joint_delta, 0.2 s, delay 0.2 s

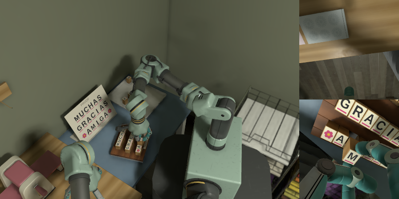R joints 94 37 -84 135 -119 114 -28, 337 -132 89, -2 0 -100, -1 -100 0, 28, tips 0 27 106, 17 9 147, -18 9 147. L joints 126 47 -99 111 -102 120 -67, 411 227 248, 0 0 -100, 0 -100 0, 142, tips 0 82 147, 71 -41 147, -71 -41 147. Torso joints 256. Base. Camera 119 580 1161, 16 -66 -73, -97 -23 0

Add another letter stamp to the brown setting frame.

R486501488503483491505485t500500500i489499496m510499496 B500500500
